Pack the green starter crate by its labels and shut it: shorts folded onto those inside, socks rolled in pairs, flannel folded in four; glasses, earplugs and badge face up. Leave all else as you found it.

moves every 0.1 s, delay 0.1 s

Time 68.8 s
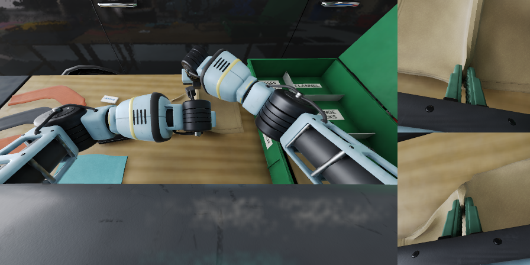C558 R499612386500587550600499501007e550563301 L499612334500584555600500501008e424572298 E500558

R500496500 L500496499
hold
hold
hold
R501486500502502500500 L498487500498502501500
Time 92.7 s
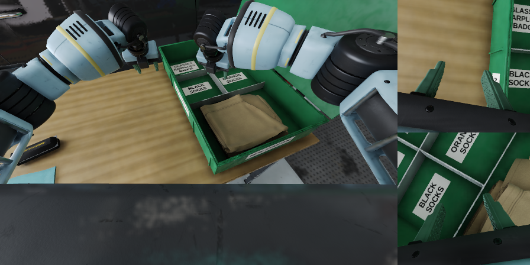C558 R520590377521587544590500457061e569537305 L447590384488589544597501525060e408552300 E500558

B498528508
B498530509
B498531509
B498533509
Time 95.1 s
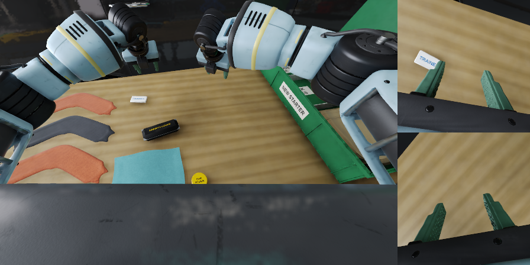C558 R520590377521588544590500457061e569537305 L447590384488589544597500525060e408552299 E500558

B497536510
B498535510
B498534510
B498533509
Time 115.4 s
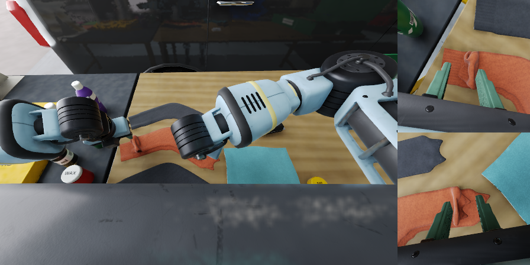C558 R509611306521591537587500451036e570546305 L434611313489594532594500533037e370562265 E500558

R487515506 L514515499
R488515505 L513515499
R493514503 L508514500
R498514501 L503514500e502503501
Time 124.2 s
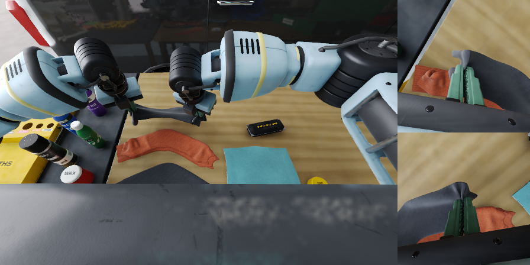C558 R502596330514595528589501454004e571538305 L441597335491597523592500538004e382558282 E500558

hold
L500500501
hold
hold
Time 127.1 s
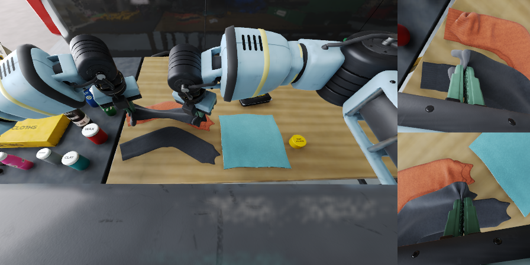C558 R502595329514595528589500454004e571538305 L441595334491597523592500538004e382557282 E500558

hold
hold
hold
hold
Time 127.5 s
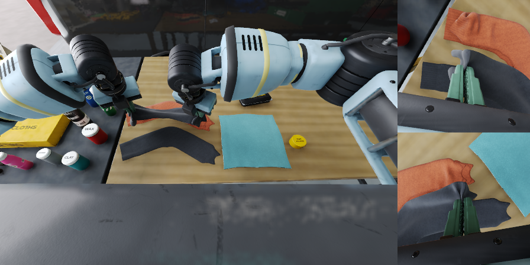C558 R502595329514595527589500454004e571537305 L441596334491597522592500538004e382557282 E500558

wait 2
R500509499498500501500 L500509499499500500500
R500518497497500502500 L500518498498500499500
R500523497496501502500 L500522498497500499500
R500521498496501502500 L500521499497500499500
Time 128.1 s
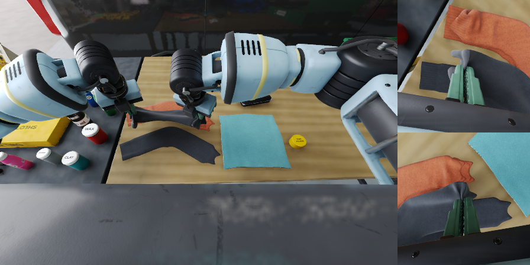C558 R502599328513596525589500454004e572540305 L441599334491597521592500538004e382559282 E500558

R500521497496501502500 L501521499497500498500
R500521496496500502500 L501521497497499498500
R500520491 L500518491
R500518486 L500517486500500500500
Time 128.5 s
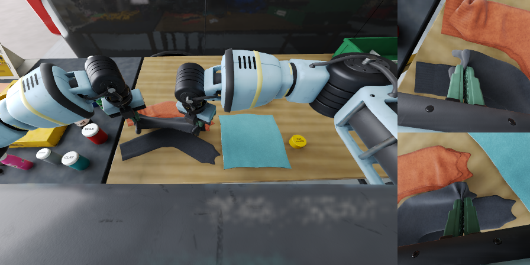C558 R502609327510598519588500453004e573546305 L441609333493598516592500539004e382563280 E500558

R500517482 L500516483
R500516482 L500517482
R501517483 L501517483
R501516484 L501517484
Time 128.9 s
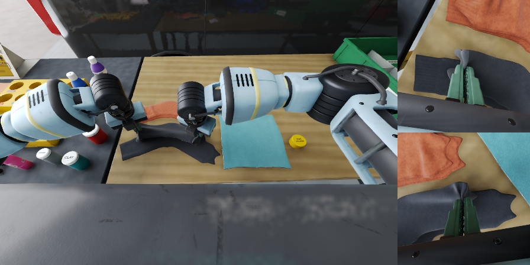C558 R502616320510598518588500453004e573551304 L441616326493598516592500539004e380566277 E500558

R501514487 L500514487
R500512490 L500511490
R500510491 L501510491
R500509492 L500510493
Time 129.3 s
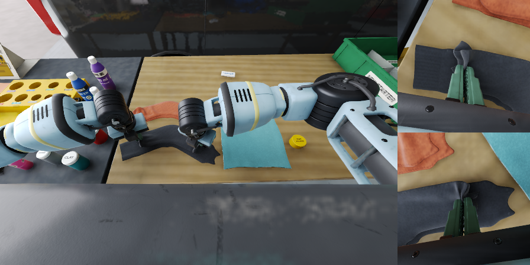C558 R503623314510598519588500453004e573555304 L441623320493598516592500539004e379569273 E500558

R500508495 L500508495
R500506498 L500505498
R500504500 L500504500
R500504500 L500504500
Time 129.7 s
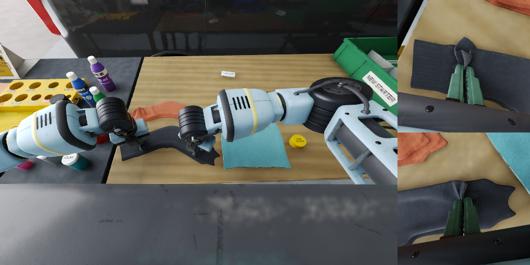C558 R503626312510598518588500453004e573557303 L441626318493598516592500539004e378570272 E500558

L500503500
R500502500
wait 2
R501502499500500500505 L498502499499500500505
R503502498500500500512e502497500 L496502499499500500512
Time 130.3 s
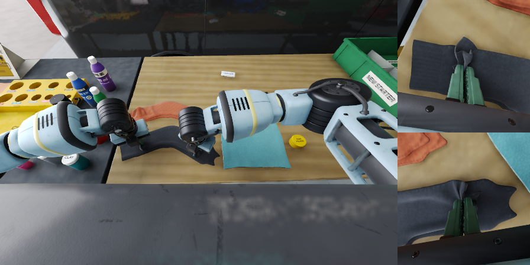C558 R503627312510598519588500453004e573558303 L441627318493598516592500539004e378571272 E500558

R505502498 L495502498500500500500
R505501499500500500508 L496502498500500500507
R505501498 L495502498
R505501498499500500508 L496501498500500500508
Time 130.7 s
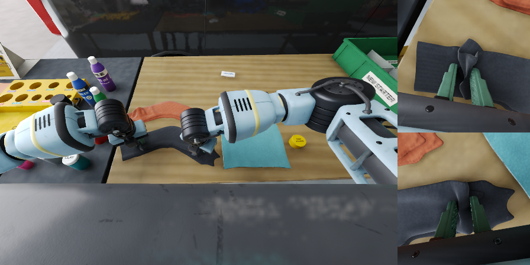C558 R504627312510598519588500453023e574557303 L440627318493598516592500539023e377570271 E500558

R505501498 L495502498
R504501498500500500508 L496502498500500500508
R505501498 L495501498
R505501499500500499508 L495501498499500500508
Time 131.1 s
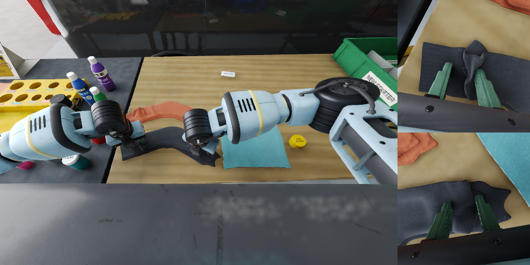C558 R506627310509598518588501453039e576557303 L438627317494598517592500539039e375570269 E500558

R505501499 L495502498
R504501498500500500508 L496502499500500501508
R505501498 L495501499500500501500
R504501498 L495501498
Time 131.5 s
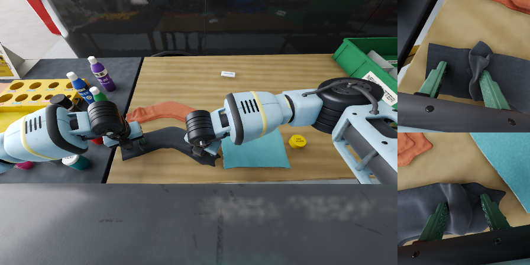C558 R508627310509598519588500453055e578557303 L436627316494598516592500539055e374569268 E500558

hold
R501498500 L498499500
R501487500 L499488500
R500474500 L499475500e497487504
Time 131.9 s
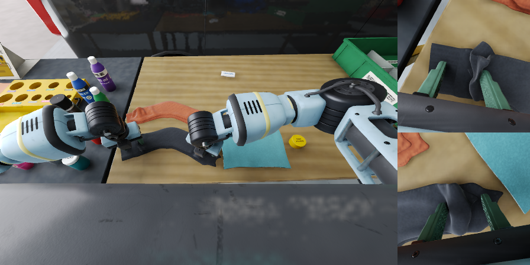C558 R509627309509598519588501453055e579557302 L435627315494598516592500539055e373569267 E500558

R500468500 L500468500
R500467500 L499467500
R500468501 L500468500
R500470500 L500470500
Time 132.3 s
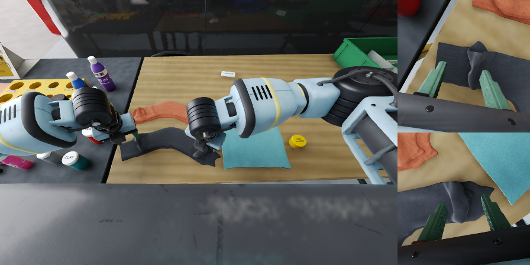C558 R509614309509598519588501453055e580550303 L435614315493598516592500539055e372563269 E500558

R500482500 L500482500
hold
hold
hold
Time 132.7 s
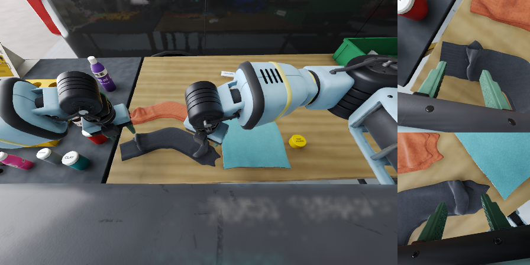C558 R509606309510598518588500453055e580546304 L435606315493598516592500539055e372560270 E500558

R498508501497501501497e500502500 L504507508498499499492
R496515502494502503494 L507515515495497498484
R496519503493502504500 L509519518494496497500
R496518502493501504497 L509518519495496497492
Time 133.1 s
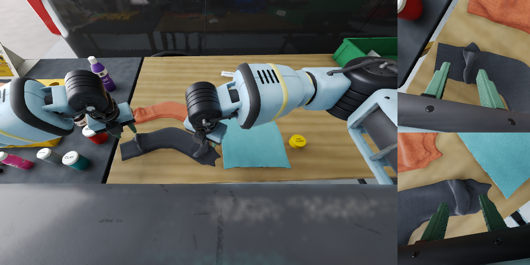C558 R508609310508599514588500452049e580547304 L436609319494599512591500541039e375562272 E500558

R496518501494501504500 L509518518495496498500
R496518502494502504500 L508518516495497498500
R498518502 L505518510497498498500
R499518501 L501518504
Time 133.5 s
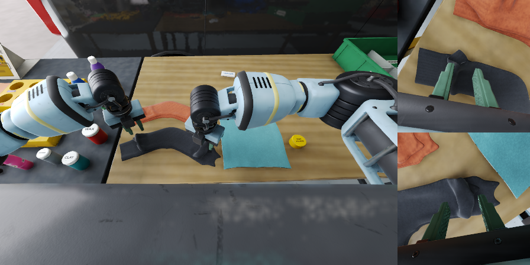C558 R506617310502600504586500450046e581554303 L440617326498600504589500546031e381566278 E500558

R499519499 L500518500
R500518499 L500518499
R500515500 L500516500
R500512500 L500513500
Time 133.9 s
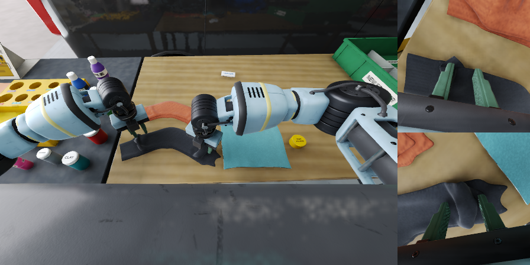C558 R506625311502600503586500449046e581558302 L441625327499600503589500546031e382570277 E500558

R500507500 L501507500
R500503500500500500506 L500505500500500500508
R501503499 L498505500
R503503499499500499512 L496505499500500500514
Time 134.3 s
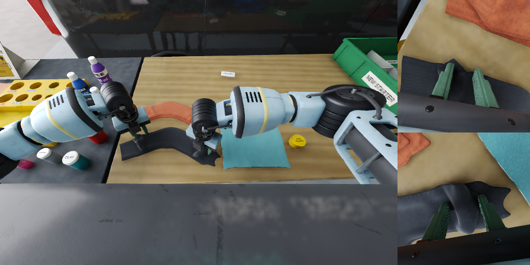C558 R506628311501600504586501449047e581560302 L440628328498600503589500546033e383571277 E500558

R503503498 L494505497
R503503498500500499506 L494505497500500500509
R504503498 L493505497
R504503498499500499506 L493505497500500500510
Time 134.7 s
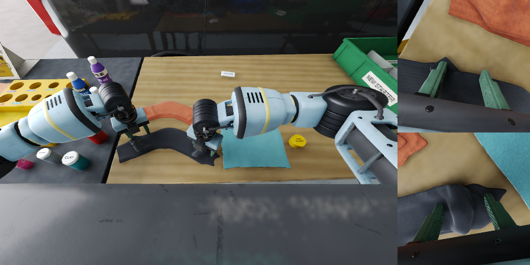C558 R507628310501600504586501450064e582560301 L439627327498600503589500546055e382571276 E500558

R505503498 L493505497
R504503498499500499505 L493505497500500500509
R504503498 L493505497
R504503498499500499506 L494505497500500500509
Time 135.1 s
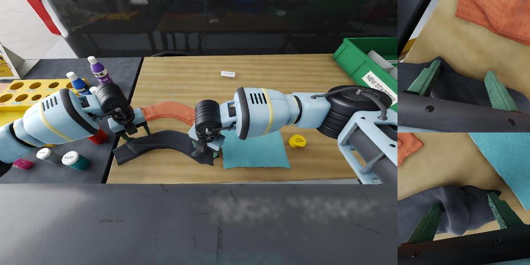C558 R508628309501600504586501450076e583560301 L437627326498600503589500546073e380570275 E500558

R505503497 L493505497
R505503498499500498506 L492505497500500500509
R505503498 L492505497
R505503498 L493505497
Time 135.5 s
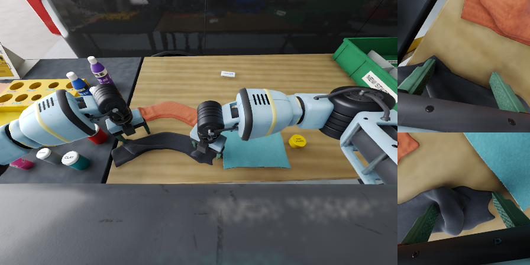C558 R509628309500600504587502450089e584560301 L436628325498600503589500547090e379570274 E500558

L495504497
R503500499 L496502498
R502489500 L498490499e496492500
R500475501e500483504 L499476500
